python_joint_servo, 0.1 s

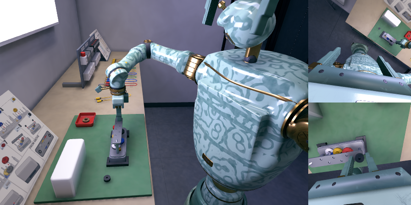R joints 114 76 -114 122 -121 97 -148, 389 -358 134, 1 0 -100, -29 -96 0, 35. L joints 170 23 -101 82 -91 144 -173, 298 107 594, 17 0 -99, 0 -100 0, 110. Torso joints 330. Base. Camera 594 389 631, -40 -78 -48, -90 44 4
right.servo_j([1.989, 1.327, -1.993, 2.124, -2.105, 1.696, -2.579])
right.gripper.move(0.035)
left.servo_j([2.969, 0.394, -1.771, 1.429, -1.580, 2.518, -3.012])
left.gripper.move(0.110)
torso.move(0.330)
base.move(0.000, 0.000, 0.000)

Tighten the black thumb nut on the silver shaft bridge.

right.servo_j([2.051, 1.323, -2.060, 2.126, -2.087, 1.675, -2.603])
left.servo_j([2.972, 0.392, -1.772, 1.426, -1.581, 2.521, -3.016])
